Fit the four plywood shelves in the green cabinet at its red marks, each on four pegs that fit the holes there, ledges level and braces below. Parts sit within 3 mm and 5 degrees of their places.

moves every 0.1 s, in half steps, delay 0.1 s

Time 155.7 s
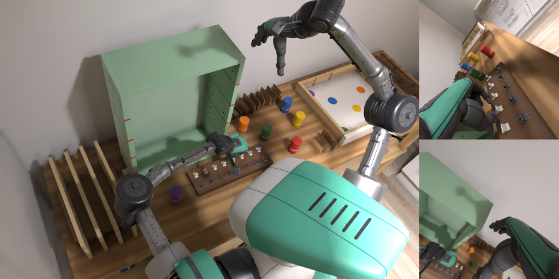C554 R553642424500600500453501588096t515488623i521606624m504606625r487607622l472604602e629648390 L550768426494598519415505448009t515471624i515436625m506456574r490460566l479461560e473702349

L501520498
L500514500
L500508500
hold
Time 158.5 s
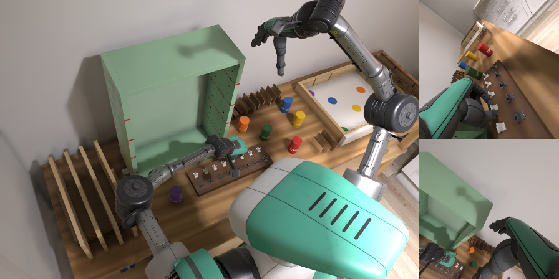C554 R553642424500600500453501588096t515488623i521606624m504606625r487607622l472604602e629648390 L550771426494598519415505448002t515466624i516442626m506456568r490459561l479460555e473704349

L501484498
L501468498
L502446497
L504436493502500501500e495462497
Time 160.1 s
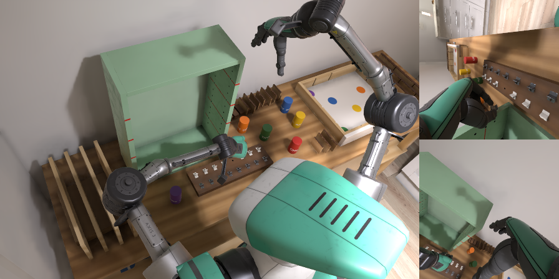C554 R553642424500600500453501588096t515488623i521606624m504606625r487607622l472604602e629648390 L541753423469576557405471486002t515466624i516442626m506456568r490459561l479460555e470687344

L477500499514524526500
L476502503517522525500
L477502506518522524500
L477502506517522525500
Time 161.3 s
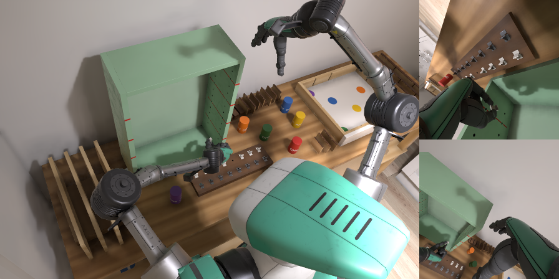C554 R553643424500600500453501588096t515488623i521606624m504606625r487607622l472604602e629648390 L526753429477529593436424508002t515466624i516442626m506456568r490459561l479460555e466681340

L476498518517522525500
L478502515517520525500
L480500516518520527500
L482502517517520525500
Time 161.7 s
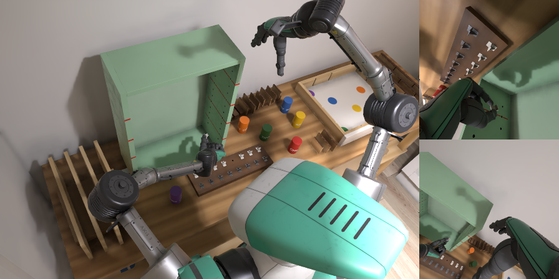C554 R552642424500600500453500588096t515488623i521606624m504606625r487607622l472604602e629648390 L522752433488514598453412506002t515466624i516442626m506456568r490459561l479460555e465682339

L482500517517520525500
L481500514518520527500
L483500515518520527500
L483500515517520525500
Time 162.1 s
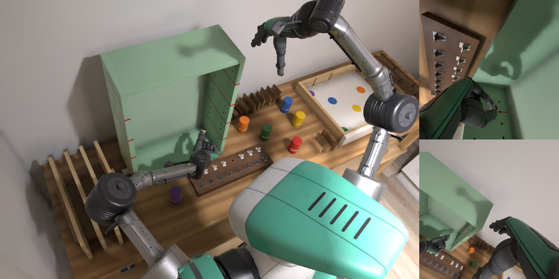C554 R552642424500600500453501588096t515488623i521606624m504606625r487607622l472604602e629648390 L518752436502499600473404500002t515466624i516442626m506456568r490459561l479460555e463684338

L483500515518520527500
L484500513518518527500
L485500512518518527500
L487500513518518527500
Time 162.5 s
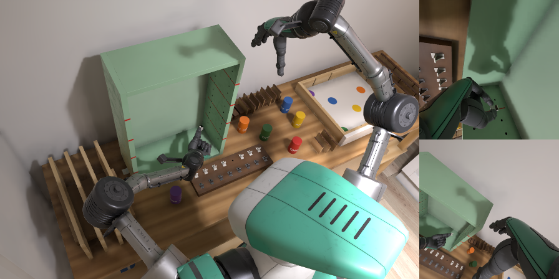C554 R552642424500600500453501588096t515488623i521606624m504606625r487607622l472604602e629648390 L515752440518488598492401490002t515466624i516442626m506456568r490459561l479460555e462687337

L487500513517518528500
L488500511517518528500
L489498509517518528500
L489498509517516528500
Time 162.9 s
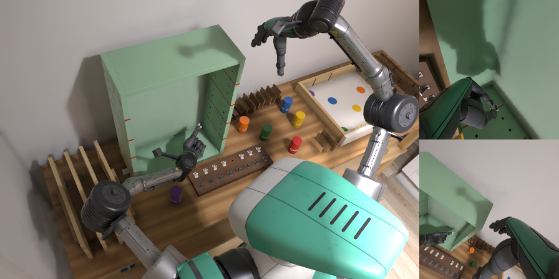C554 R553642424500600500453501588096t515488623i521606624m504606625r487607622l472604602e629648390 L513752442535481592510403477002t515466624i516442626m506456568r490459561l479460555e460690336

L492500509517516528500
L491500511517516528500
L492498509517516528500
L491498506519514529500
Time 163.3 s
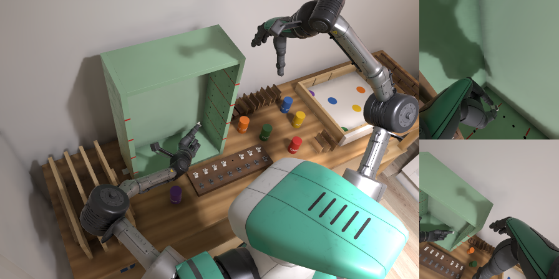C554 R552642424500600500453501588096t515488623i521606624m504606625r487607622l472604602e629648390 L512752444550479584527411462002t515466624i516442626m506456568r490459561l479460555e459694335

L493498507518514531500
L493500507516514530500
L496500507516514530500
L496498507516514530500
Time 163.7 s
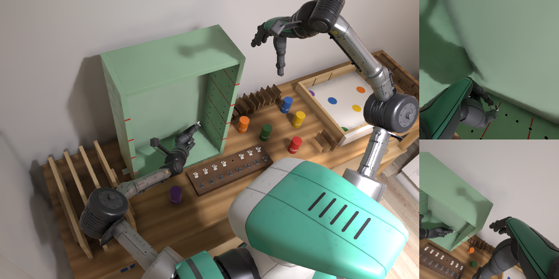C554 R552642424500600500453501588096t515488623i521606624m504606625r487607622l472604602e629648390 L511752445563482575540425448002t515466624i516442626m506456568r490459561l479460555e458697335

L497500505516514530500e503502502
L497500505516514530500
L497500505517512533500
L498500506517512533500e494520494
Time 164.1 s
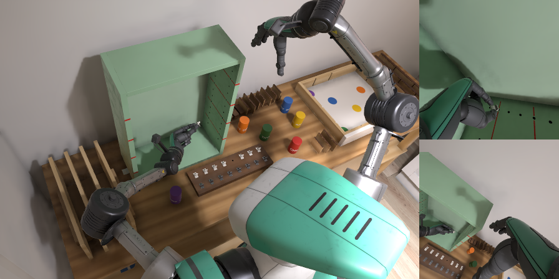C554 R552642424500600500453500588096t515488623i521606624m504606625r487607622l472604602e629648390 L510752446574489566550443435002t515466624i516442626m506456568r490459561l479460555e458698335

L497498508516512530500
L497502505516512530500
L497498505517512533500
L498500506515512532500
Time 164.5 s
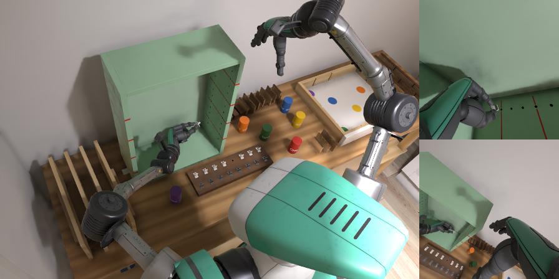C554 R552642424500600500453501588096t515488623i521606624m504606625r487607622l472604602e629648390 L510753447582501558554464424002t515466624i516442626m506456568r490459561l479460555e458701334

L498498506515512532500
L498500506515512532500
L497498508515512529500e500514500
L499498509512510525500
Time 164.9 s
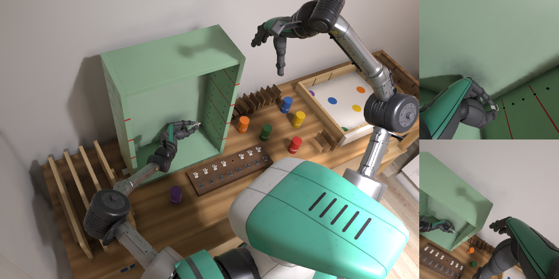C554 R552642424500600500453501588096t515488623i521606624m504606625r487607622l472604602e629648390 L510753448585515551553486416002t515466624i516442626m506456568r490459561l479460555e459701336

L506500513507508519500
L518498519505508511500
L521498519
L519500515499502497500
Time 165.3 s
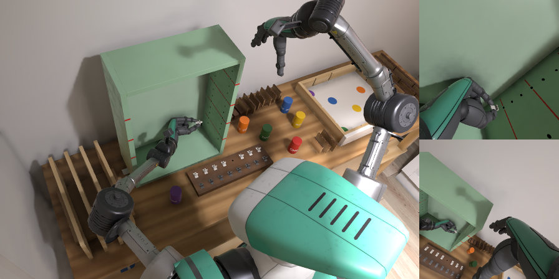C554 R552642424500600500453501588096t515488623i521606624m504606625r487607622l472604602e629648390 L512754451586522546548497412002t515466624i516442626m506456568r490459561l479460555e461703338

L512500508
hold
hold
hold
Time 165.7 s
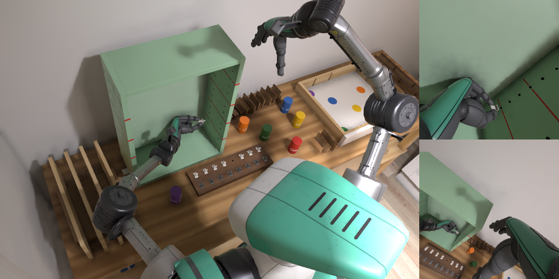C554 R552642424500600500453501588096t515488623i521606624m504606625r487607622l472604602e629648390 L514753453586521546548496412002t515466624i516442626m506456568r490459561l479460555e463703340

L507498504500496500500
L511498509500494500500
L514498512500494500500
L512498510499494502500
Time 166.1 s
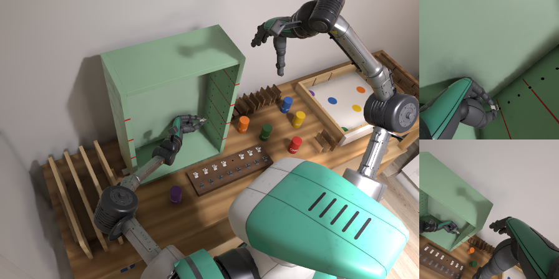C554 R552642424500600500453501588096t515488623i521606624m504606625r487607622l472604602e629648390 L516753454585521548550496414002t515466624i516442626m506456568r490459561l479460555e463704340

L510498507
L505498503500498500500
L502500501
hold
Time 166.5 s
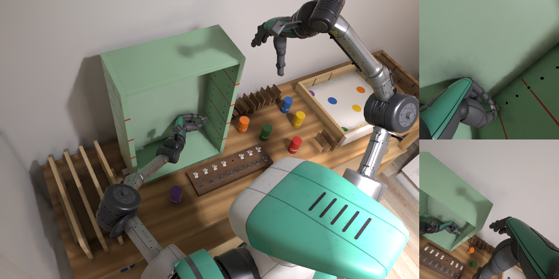C554 R553642424500600500453501588096t515488623i521606624m504606625r487607622l472604602e629648390 L517753456584522550552496415002t515466624i516442626m506456568r490459561l479460555e465704341

hold
hold
L503500502
L505502503
L503502502
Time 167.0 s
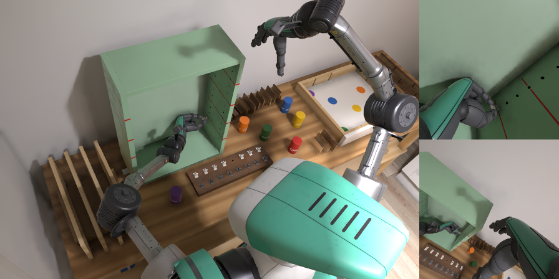C554 R552642424500600500453501588096t515488623i521606624m504606625r487607622l472604602e629648390 L518753456584522550552496415002t515466624i516442626m506456568r490459561l479460555e465704342

L502500501503500499500
L502500501
L500502500500500500500
L501500498
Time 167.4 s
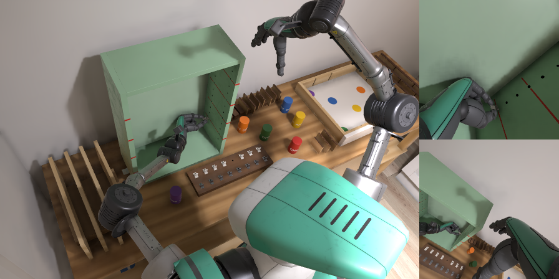C554 R552642424500600500453501588096t515488623i521606624m504606625r487607622l472604602e629648390 L518754457584521550552496415002t515466624i516442626m506456568r490459561l479460555e466705342

hold
L500498500
L499498502
hold
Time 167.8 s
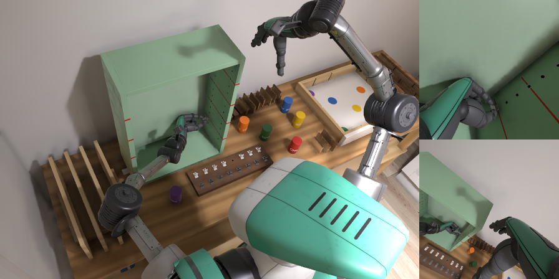C554 R552642424500600500453501588096t515488623i521606624m504606625r487607622l472604602e629648390 L518754457584521550552496415002t515466624i516442626m506456568r490459561l479460555e466705342

L502500501
hold
L501500498
hold
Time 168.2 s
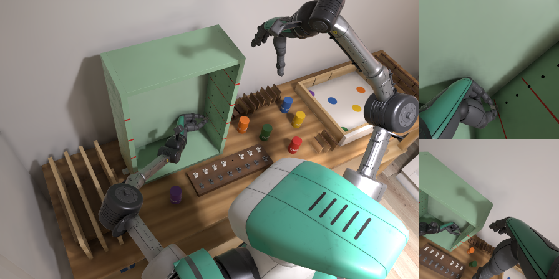C554 R552642424500600500453501588096t515488623i521606624m504606625r487607622l472604602e629648390 L518754457584521550552496415002t515466624i516442626m506456568r490459561l479460555e466705342

hold
L503498502498500503500
L509498504497500505500
L511498505
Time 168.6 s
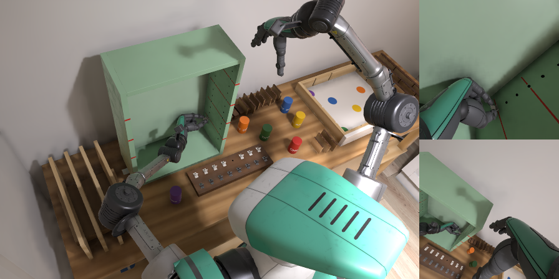C554 R552642424500600500453501588096t515488623i521606624m504606625r487607622l472604602e629648390 L519754457583523550552496415002t515466624i516442626m506456568r490459561l479460555e466705343

L508498503
L503498502
L502498501
hold
L503500499
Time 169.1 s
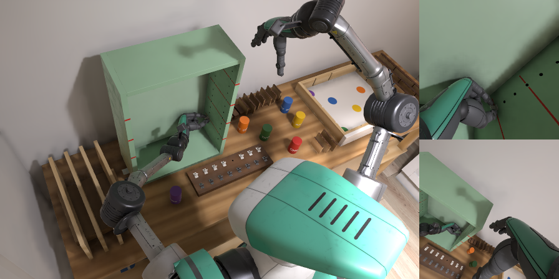C554 R552642424500600500453501588096t515488623i521606624m504606625r487607622l472604602e629648390 L520754458583524550552496415002t515466624i516442626m506456568r490459561l479460555e467704344

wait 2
Lt501497499i500504499
Lt500499500i500501500
Lt500501500i500499500
Lt500502500i500499500
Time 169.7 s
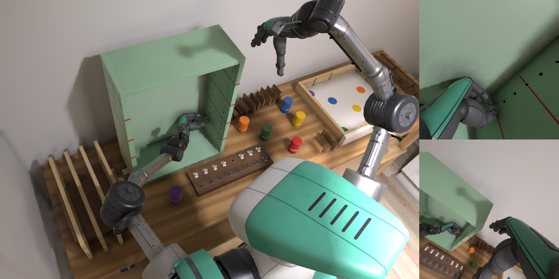C554 R552642424500600500453501588096t515488623i521606624m504606625r487607622l472604602e629648390 L520754458583524550552496415002t516466624i516442626m506456568r490459561l479460555e467704344

Lt500502500i500498500
Lt500503500i500498500
Lt500504500i499494499m500500501r500500501l500500501
Lt500502500i499495499m500500502r500500502l500500502
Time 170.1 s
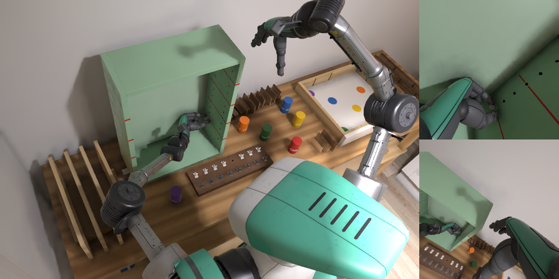C554 R553642424500600500453501588096t515488623i521606624m504606625r487607622l472604602e629648390 L521754458583524550552496415006t515469624i516440626m506456568r490459561l479460555e467704344

Li499497500m500501504r500501503l500501503
Lr500501503
L498498499m500500503r500500502
L492498497r500500502l500500501
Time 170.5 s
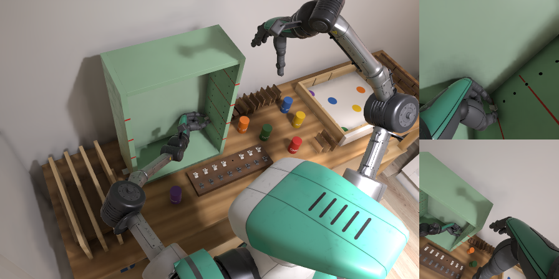C554 R552642424500600500453501588096t515488623i521606624m504606625r487607622l472604602e629648390 L520754458583524550552496415009t515471624i515435626m506457572r490460565l479461558e467704344

L486498493m500499502
L478500486
L472500481
L463498473498498499500
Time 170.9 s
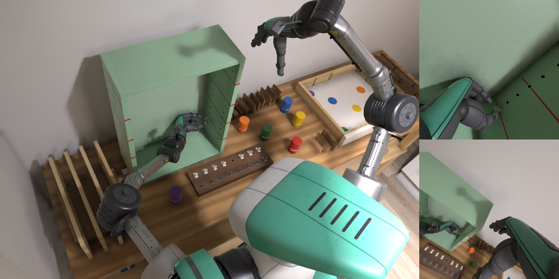C554 R552642424500600500453501588096t515488623i521606624m504606625r487607622l472604602e629648390 L517754456583524550552496415010t515471624i515436626m507456574r490460566l478461559e465704342

L460498466497494493500
L469498470495492482500
L484500477490490472500
L492500483488488468500
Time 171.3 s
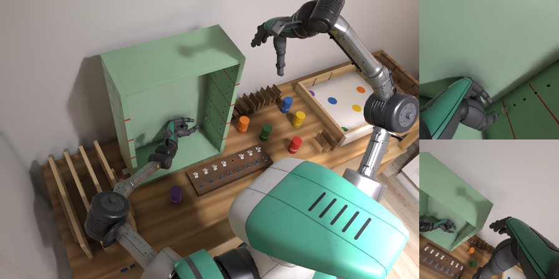C554 R552642424500600500453501588096t515488623i521606624m504606625r487607622l472604602e629648390 L509753450583518553556488418010t515471624i515436626m507456574r490460566l478461559e459703335

L496500488488486468500
L495500489489486466500
L493498488489488466500
L493498488486488467500
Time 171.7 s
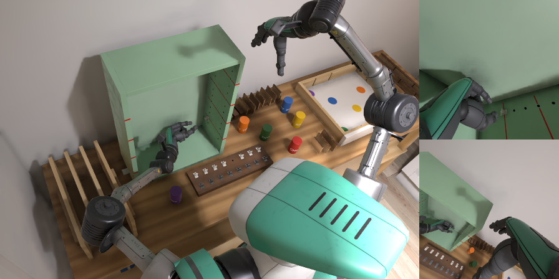C554 R553642424500600500453501588096t515488623i521606624m504606625r487607622l472604602e629648390 L508753447579502561558467426010t515471624i515436626m507456574r490460566l478461559e457705332

L493498488486486467500
L495498489488486468500
L497498491488486468500
L496498492488484468500
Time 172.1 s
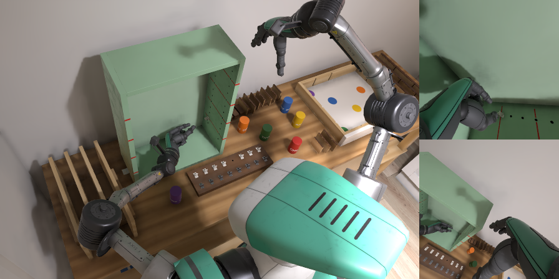C554 R552642424500600500453501588096t515488623i521606624m504606625r487607622l472604602e629648390 L506752445571490569554446436010t515471624i515436626m507456574r490460566l478461559e455705330

L496498492488484468500
L498498489488486468500
L499498490488486468500
L499502490488484468500
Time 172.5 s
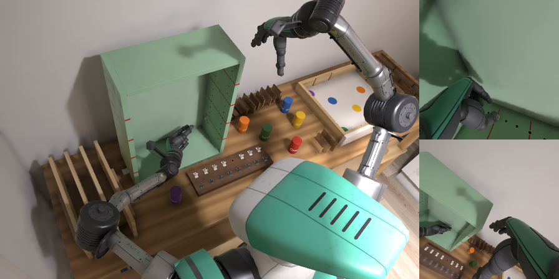C554 R552642424500600500453501588096t515488623i521606624m504606625r487607622l472604602e629648390 L505752443559481578546428448010t515471624i515436626m507456574r490460566l478461559e454704329

L499502490489482469500
L499502490489484469500
L502502489488484468500
L502502489488482468500
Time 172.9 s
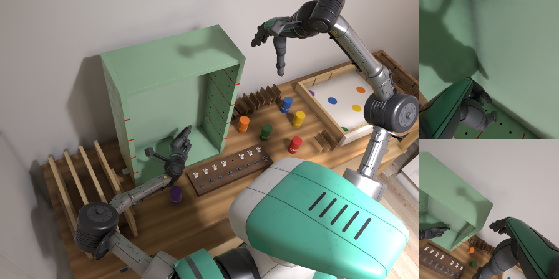C554 R552642424500600500453501588096t515488623i521606624m504606625r487607622l472604602e629648390 L504752442543476587532414460010t515471624i515436626m507456574r490460566l478461559e454704328

L503502488488482468500
L503504488487482470500
L505502489488482471500
L505500489488482471500
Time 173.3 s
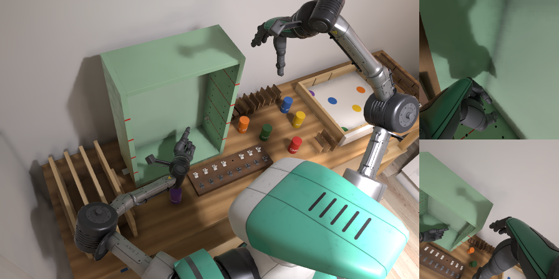C554 R552642424500600500453501588096t515488623i521606624m504606625r487607622l472604602e629648390 L504753440525476594516405472010t515471624i515436626m507456574r490460566l478461559e453704328

L504502486487482470500
L505500484487482470500e502490504
L507500486487482470500e502492504
L507500486487482470500
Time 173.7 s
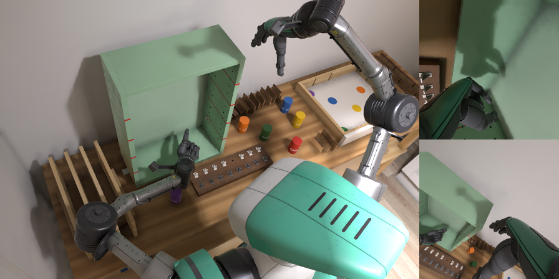C554 R552642424500600500453501588096t515488623i521606624m504606625r487607622l472604602e629648390 L504753437506482598496402482010t515471624i515436626m507456574r490460566l478461559e453703328

L507500486487482470500
L505498484488480471500
L507498486485480471500
L507498486485482471500
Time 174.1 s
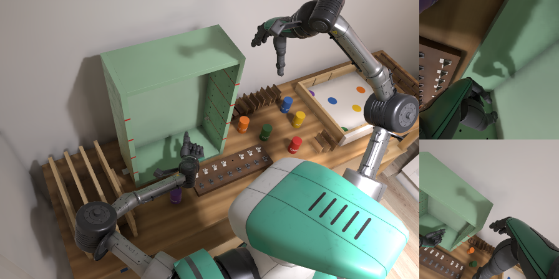C554 R552642424500600500453501588096t515488623i521606624m504606625r487607622l472604602e629648390 L505754433489492599476403490010t515471624i515436626m507456574r490460566l478461559e453703328

L508498484487482470500
L507498483487480470500
L508496484485480471500
L508496484485480471500
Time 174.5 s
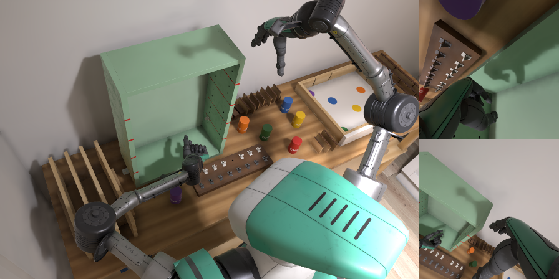C554 R552642424500600500453501588096t515488623i521606624m504606625r487607622l472604602e629648390 L506754430474507596456410495010t515471624i515436626m507456574r490460566l478461559e453703328

L509496482485482471500
L508496481485482471500
L507494483485480471500
L507496483485480471500
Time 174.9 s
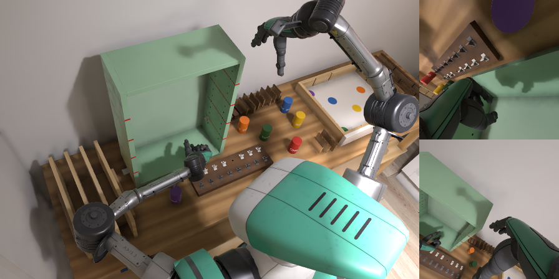C554 R552642424500600500453501588096t515488623i521606624m504606625r487607622l472604602e629648390 L508754426464524590438422496010t515471624i515436626m507456574r490460566l478461559e453703327

L508496484485480471500
L508494484485480471500
L508494484485480471500
L509496482485480471500
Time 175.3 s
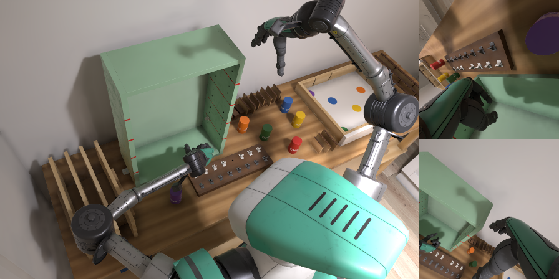C554 R552642424500600500453501588096t515488623i521606624m504606625r487607622l472604602e629648390 L509754422458542580423436493010t515471624i515436626m507456574r490460566l478461559e453703327

L509496482484480473500
L507496483484482473500
L505496484485482471500e496496492
L505496484484480470500
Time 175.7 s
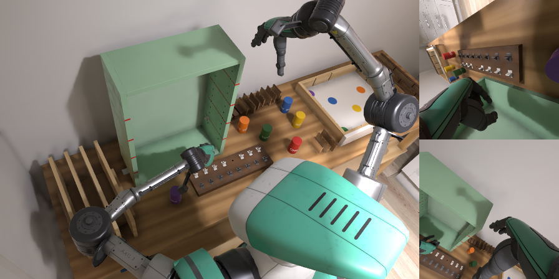C554 R553642424500600500453501588096t515488623i521606624m504606625r487607622l472604602e629648390 L511754418458560568413453488010t515471624i515436626m507456574r490460566l478461559e452704325

L505496484483480472500
L507498486483480472500
L506498487484480473500
L504498486484480473500
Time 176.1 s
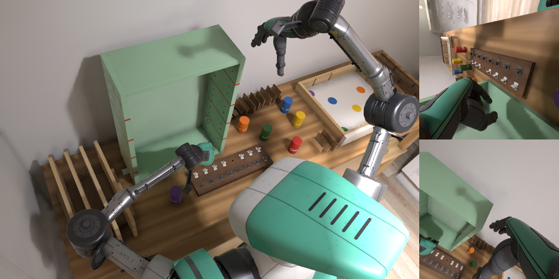C554 R552642424500600500453501588096t515488623i521606624m504606625r487607622l472604602e629648390 L512754414464576554407471478010t515471624i515436626m507456574r490460566l478461559e451704324

L504500486484480473500
L504502486483480472500
L505502489483482472500
L505506489484480473500
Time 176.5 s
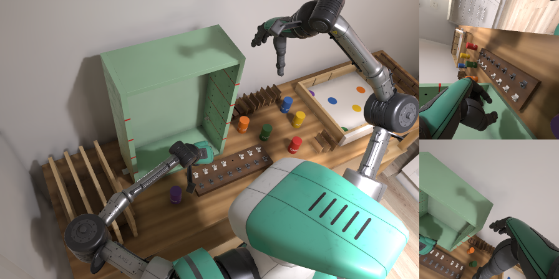C554 R552642424500600500453501588096t515488623i521606624m504606625r487607622l472604602e629648390 L514755410474588539407487467010t515471624i515436626m507456574r490460566l478461559e450707322

L504506491484480473500
L501508491484480473500
L501512491485482476500
L502522494487486480500
